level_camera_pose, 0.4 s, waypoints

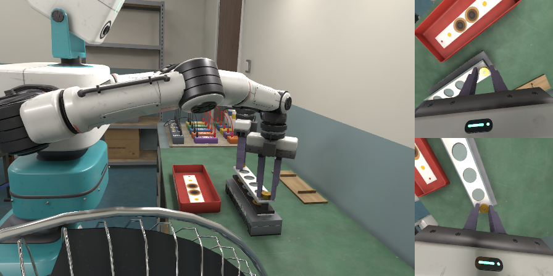R 184 366 793, 0 100 0, 94 0 -34, 26. L 138 368 1034, -1 100 0, 27 0 96, 36. Base. Camera 483, 1 26 97, 100 -5 0
R546592448500600500594500466026 L534592509499600500527500596036 B500500500

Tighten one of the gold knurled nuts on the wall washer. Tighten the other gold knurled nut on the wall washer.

R546592449500600500594500467041 L535592509500600500525500597041
